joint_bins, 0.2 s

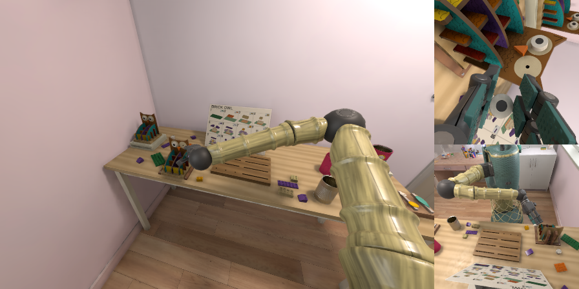R joints 106 33 72 124 29 69 8, 763 42 145, 86 23 -45, 44 9 89, 28. Torso joints 487. Base. Head -8 33. Camera 139 -13 576, 84 -11 -54, -14 -99 0

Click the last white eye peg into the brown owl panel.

126 113 121 124 100 144 132 0 128 128 128 128 128 128
